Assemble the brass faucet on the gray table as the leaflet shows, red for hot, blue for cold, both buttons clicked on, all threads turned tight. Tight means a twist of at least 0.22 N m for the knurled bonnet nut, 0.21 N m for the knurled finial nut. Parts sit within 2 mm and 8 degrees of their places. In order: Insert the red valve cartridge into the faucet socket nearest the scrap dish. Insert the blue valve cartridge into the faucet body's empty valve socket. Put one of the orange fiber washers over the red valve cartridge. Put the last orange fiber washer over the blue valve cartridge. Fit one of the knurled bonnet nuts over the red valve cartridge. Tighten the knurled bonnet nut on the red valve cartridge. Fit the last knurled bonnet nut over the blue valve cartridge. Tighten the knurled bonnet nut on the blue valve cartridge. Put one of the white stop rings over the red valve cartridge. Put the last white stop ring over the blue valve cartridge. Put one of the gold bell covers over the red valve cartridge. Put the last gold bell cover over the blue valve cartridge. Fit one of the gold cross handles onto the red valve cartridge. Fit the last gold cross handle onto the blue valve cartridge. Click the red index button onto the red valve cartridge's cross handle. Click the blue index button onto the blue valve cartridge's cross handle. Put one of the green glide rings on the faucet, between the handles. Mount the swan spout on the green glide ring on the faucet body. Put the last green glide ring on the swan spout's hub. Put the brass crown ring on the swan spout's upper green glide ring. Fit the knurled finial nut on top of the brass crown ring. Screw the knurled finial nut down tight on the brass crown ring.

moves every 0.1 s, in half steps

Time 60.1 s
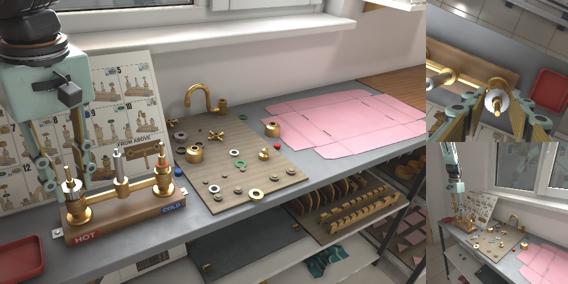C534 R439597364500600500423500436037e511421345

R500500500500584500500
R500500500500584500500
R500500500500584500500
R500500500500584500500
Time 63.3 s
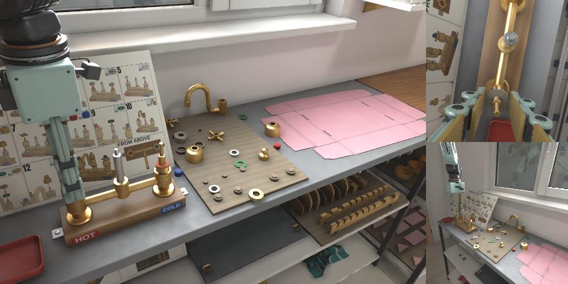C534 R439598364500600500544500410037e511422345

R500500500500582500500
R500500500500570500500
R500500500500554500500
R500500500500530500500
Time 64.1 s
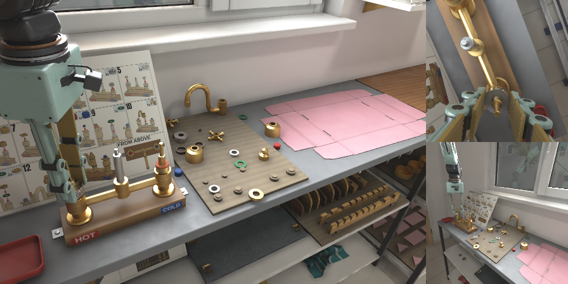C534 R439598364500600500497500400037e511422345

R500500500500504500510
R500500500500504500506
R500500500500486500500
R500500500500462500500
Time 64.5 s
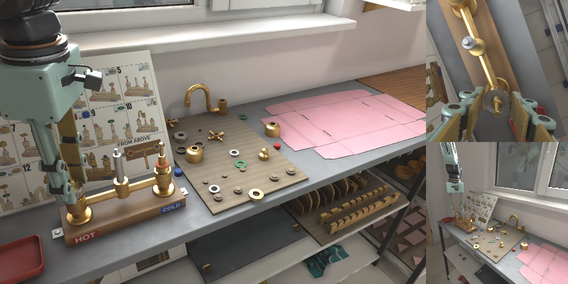C534 R439598364500600500503500400044e511422345

R500500500500438500500
R500500500500424500500
R500500500500418500500
R500500500500416500500
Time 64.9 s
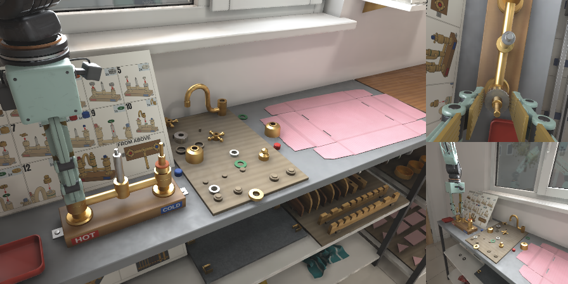C534 R439598364500600500555500417044e511422345

R500500500500416500500
R500500500500416500500
R500500500500416500500
R500500500500416500500
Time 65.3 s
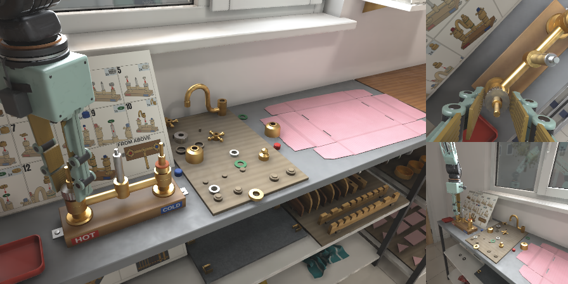C534 R439598364500600500594500465044e511422345

R500500500500416500500
R500500500500416500500
R500500500500416500500
R500500500500416500500
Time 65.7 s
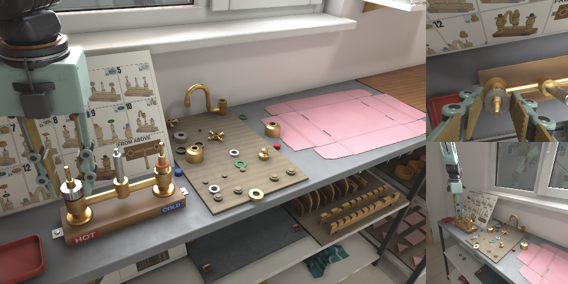C534 R439598364500600500597500526044e511422345

R500500500500418500500
R500500500500418500500
R500500500500416500500
R500500500500416500500
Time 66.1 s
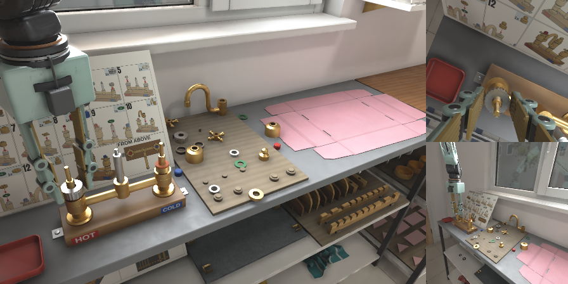C534 R439598364500600500564500577044e511422345

R500500500500416500500
R500500500500416500500
R500500500500416500500
R500500500500416500500
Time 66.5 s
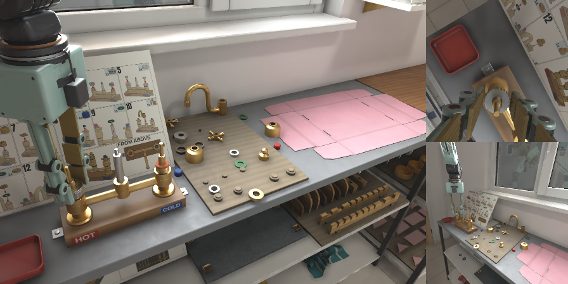C534 R439598364500600500507500600044e511422345

R500500500500418500500
R500500500500418500500
R500500500500416500500
R500500500500416500500
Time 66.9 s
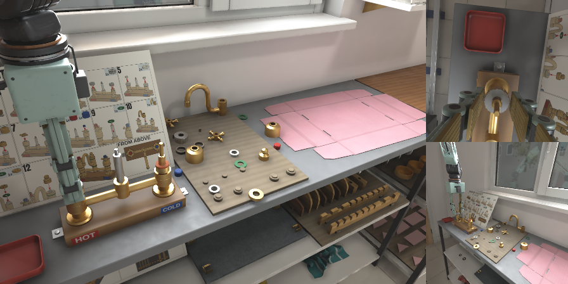C534 R439598364500600500448500585044e511422346

R500500500500416500500
R500500500500416500500
R500500500500416500500
R500500500500418500500
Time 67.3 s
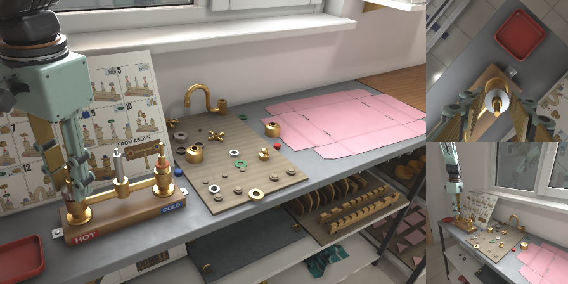C534 R439598364500600500408500539044e511422345

R500500500500418500500
R500500500500416500500
R500500500500416500500
R500500500500416500500
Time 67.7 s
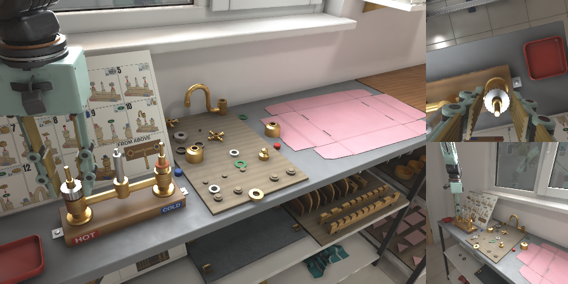C534 R439598364501600500402501478044e511422345

R500500500499416501500
R500500500499416501500
R500500500500418500500
R500500500500432500500
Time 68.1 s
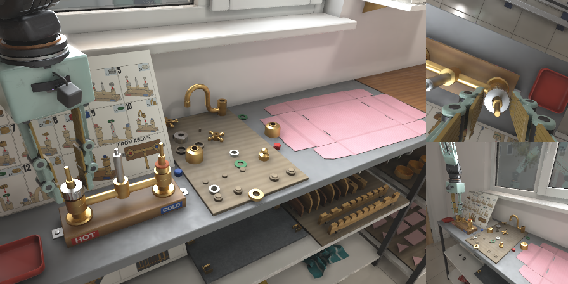C534 R439598364500600500432500427044e511422345

R500500500500448500486
R500500500500470500500
hold
R500500500500516500500
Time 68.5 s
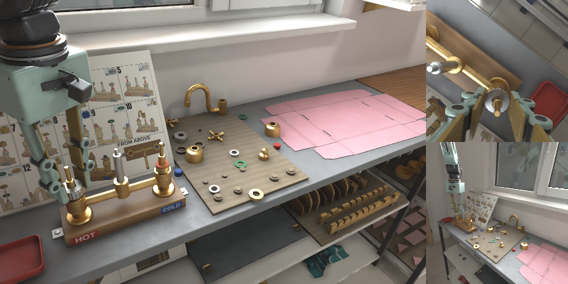C534 R439598364500600500446500416038e511422345

R500500500500540500500
R500500500500562500500
R500500500500578500500
R500500500500582500490
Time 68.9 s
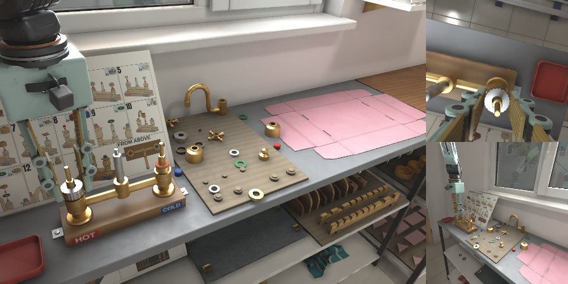C534 R439598364500600500413500450037e511422345

R500500500500582500500
R500500500500582500500
R500500500500584500500
R500500500500584500500
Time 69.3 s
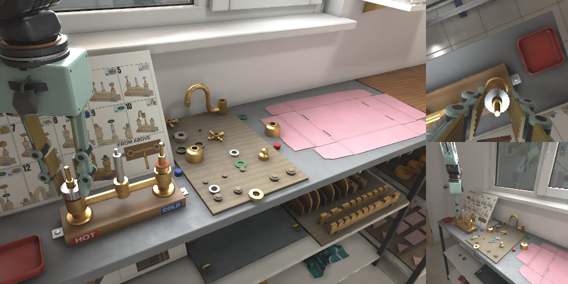C534 R439598364500600500400500509037e511422346

R500500500500584500500
R499500499500584500500
R499500499500582500500
R500500500500582500500
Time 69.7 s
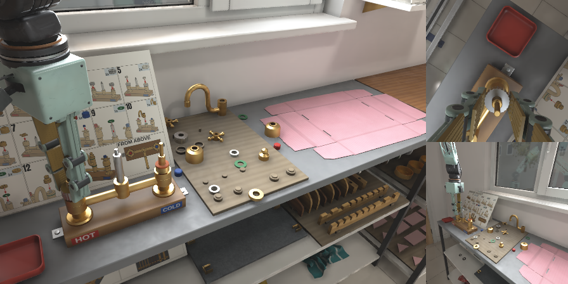C534 R439598364500600500424500565037e511422345

R500500500500584500500
R500500500500584500500
R499500499500584500500
R499500499500584500500
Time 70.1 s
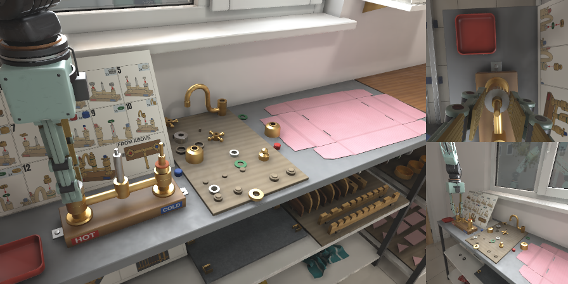C534 R439598364500600500476500597037e511422345

R500500500500582500500
R500500500500582500500
R500500500500584500500
R500500500500584500500
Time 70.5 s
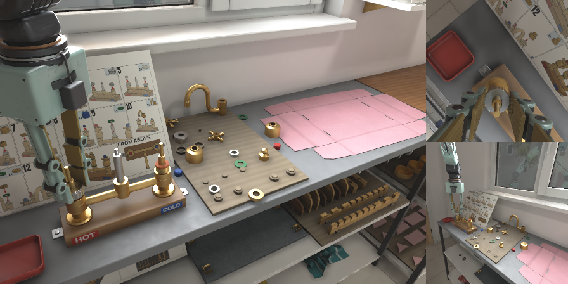C534 R439598364500600500536500593037e511422345

R500500500500582500500
R500500500500582500500
R500500500500584500500
R500500500500584500500
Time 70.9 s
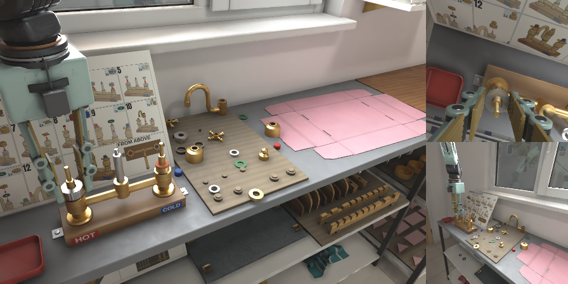C534 R439598364500600500584500555037e511422345

R500500500500584500500
R500500500500582500500
R500500500500582500500
R500500500500584500500
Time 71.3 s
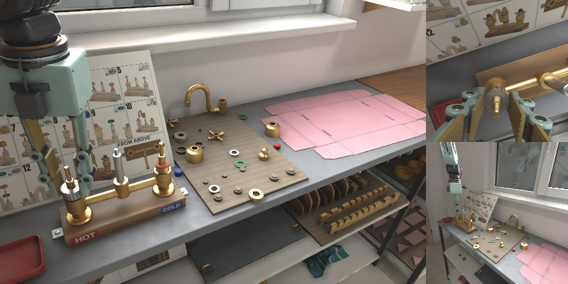C534 R439598364500600500600500497037e511422345

R500500500500584500500
R500500500500584500500
R500500500500582500500
R500500500500582500500
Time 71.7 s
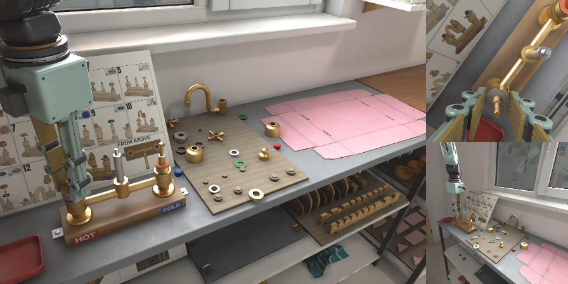C534 R439598364500600500580500440037e511422345

R500500500500584500500
R500500500500584500500
R500500500500584500500
R500500500500582500500
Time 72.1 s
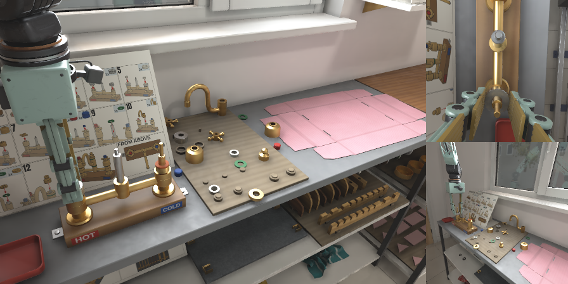C534 R439598364500600500530500405037e511422345

R500500500500570500500
R500500500500552500500
R500500500500530500500
hold
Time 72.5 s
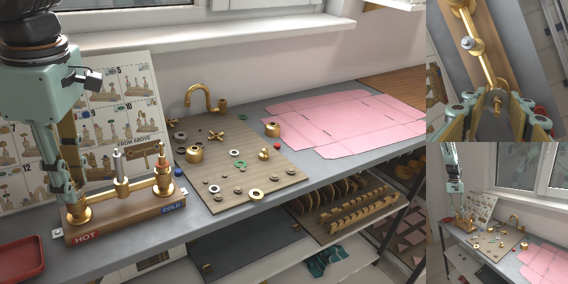C534 R439598364500600500498500400037e511422345

R500500500500502500500
hold
R500500500500500500510
R500500500500504500506
hold
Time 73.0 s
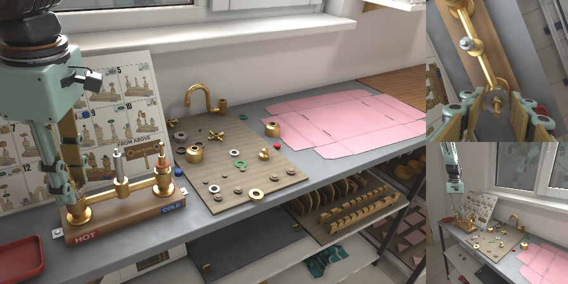C534 R439598364500600500496500400047e511422345

R500500500500488500500
R500500500500466500500
R500500500500442500500
R500500500500424500500
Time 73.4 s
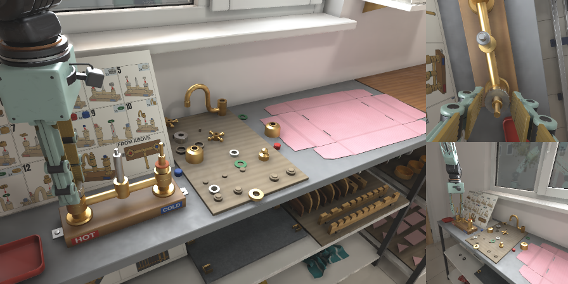C534 R439598364500600500526500403044e511422345

R500500500500416500500
R500500500500416500500
R500500500500416500500
R500500500500416500500
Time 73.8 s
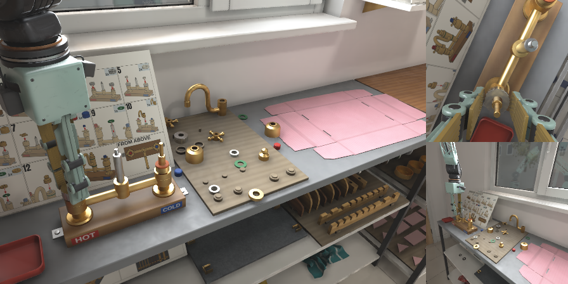C534 R439598364500600500578500437044e511422345

R500500500500416500500
R500500500500416500500
R500500500500416500500
R500500500500416500500
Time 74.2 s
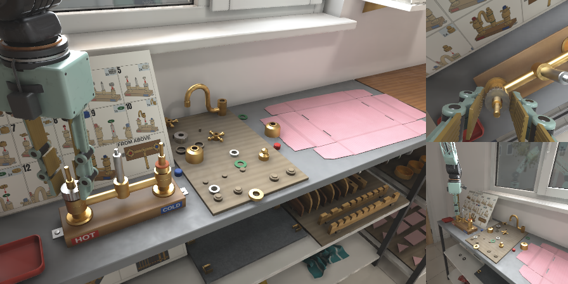C534 R439598364500600500600500494044e511422345

R500500500500418500500
R500500500500418500500
R500500500500416500500
R500500500500416500500
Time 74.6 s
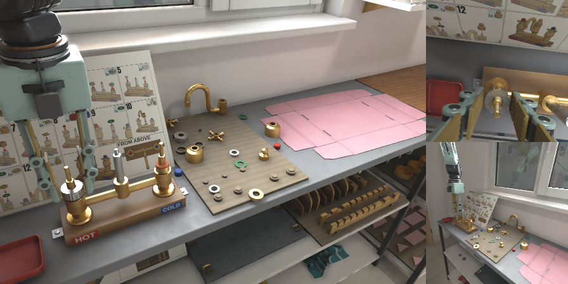C534 R439598364500600500585500553044e511422346

R500500500500416500500
R500500500500416500500
R500500500500416500500
R500500500500416500500
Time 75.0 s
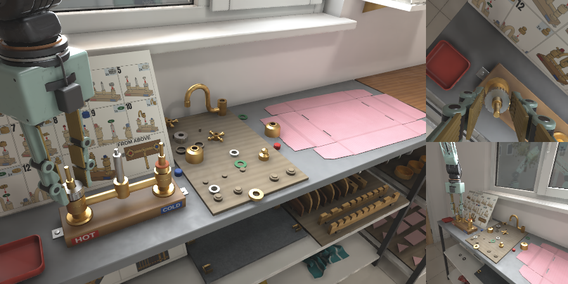C534 R439598364500600500538500592044e511422346

R500500500500416500500
R500500500500416500500
R500500500500418500500
R500500500500418500500
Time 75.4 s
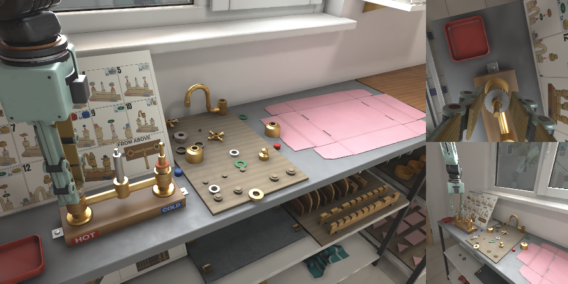C534 R438598364500600500478500598044e511422346

R500500500500416500500
R500500500500416500500
R500500500501416501500
R500500500501416501500
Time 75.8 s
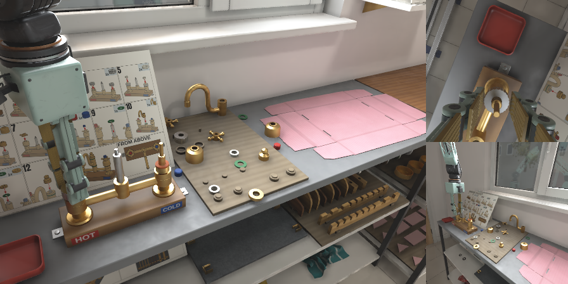C534 R439598364500600500425500566044e511422345

R500500500500416500500
R500500500500416500500
R500500500500418500500
R500498500500416500500
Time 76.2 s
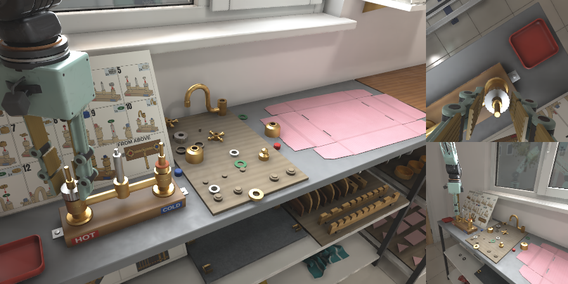C534 R439598364500600500401500511044e511422345

R500500500500416500500
R500500500500416500500
R500500500500416500500
R500500500500416500500
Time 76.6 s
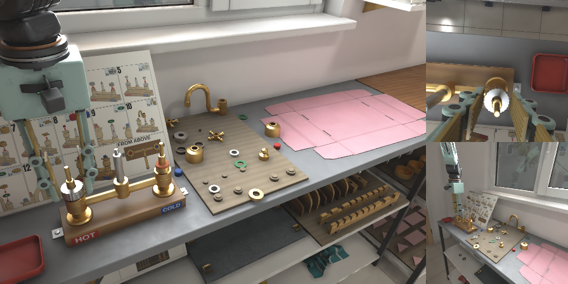C534 R438598364500600500413500450044e511422345

R500500500500418500500
R500500500500430500500
R500500500500446500486
R500500500500468500500
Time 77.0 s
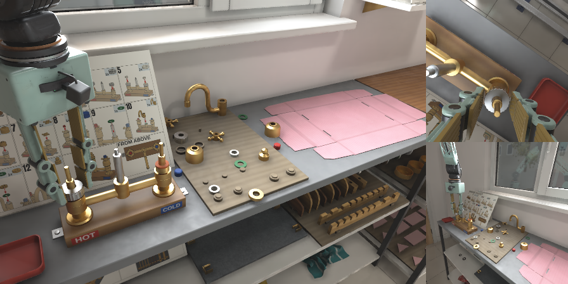C534 R439598364500600500445500416044e511422345

hold
R500500500500514500500
R500500500500538500500
R500500500500560500500
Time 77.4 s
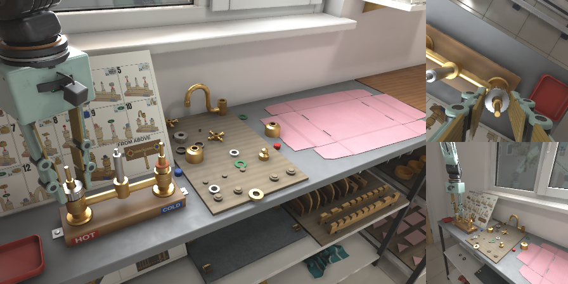C534 R439598364500600500433500426037e511422345

R500500500500574500500
R500500500500582500500
R500500500500584500500
R500500500500582500500
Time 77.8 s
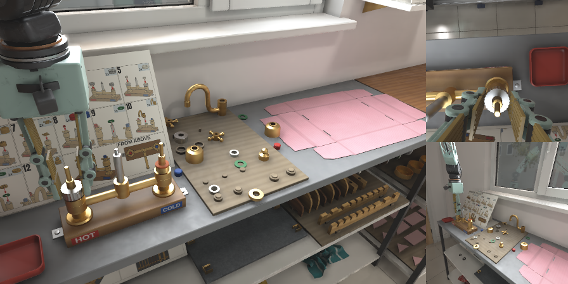C534 R439598364500600500403500477037e511422345

R500500500500582500500
R499500499500582500500
R499500499500584500500
R499500499500584500500
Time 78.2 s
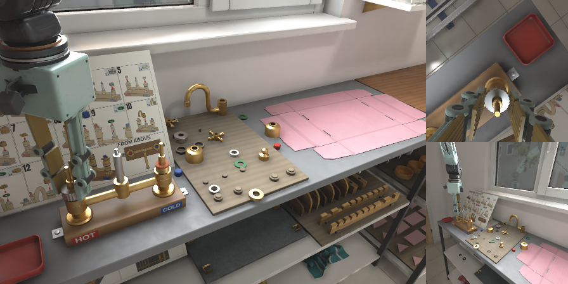C534 R439598364500600500407500537037e511422345

R500500500500582500500
R500500500500582500500
R499500499500584500500
R499500499499582501500
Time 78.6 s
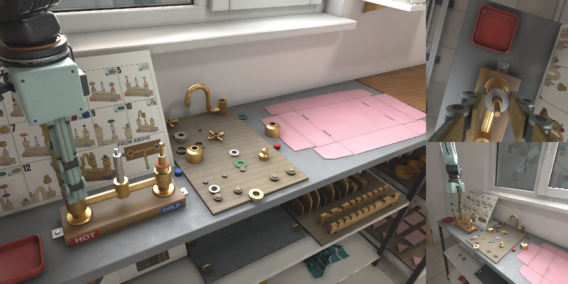C534 R439598364500600500445500584037e511422345

R499500499499582501500
R501500501500584500490
R500500500500584500500
R500500500500582500500
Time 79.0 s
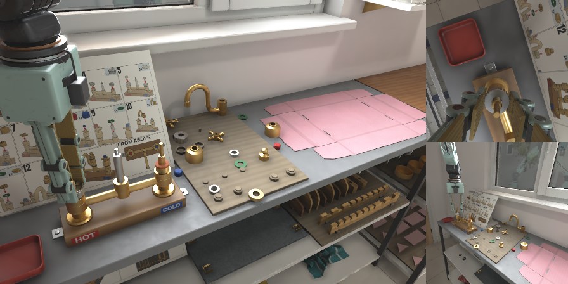C534 R438598364500600500503500600037e511422345

R500500500500582500500
R500500500500582500500
R500500500500582500500
R500500500500584500500
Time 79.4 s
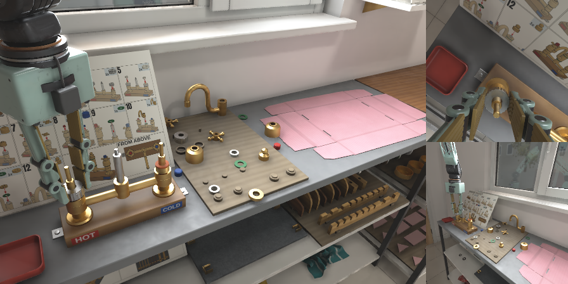C534 R438598364500600500560500580037e511422345

R500500500500582500500
R500500500500582500500
R500500500500582500500
R500500500500576500500
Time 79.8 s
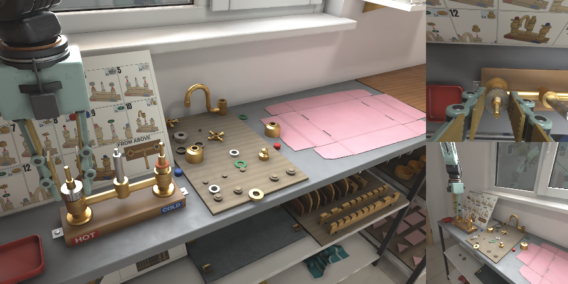C534 R439598364500600500595500532037e511422345

R500500500500564500500
R499500499500554500500
R499500499500552500500
R499500499500554500500
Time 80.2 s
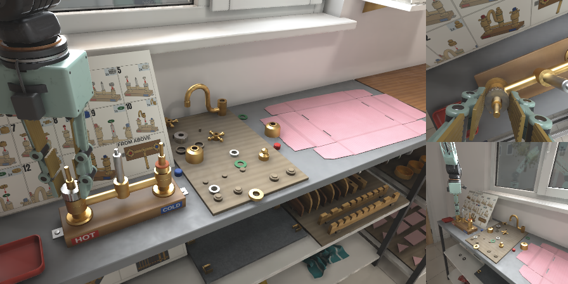C534 R439598364500600500600500493038e511422345

R500500500500556500500
R500500500500552500500
R500500500500546500500
R500500500500536500500
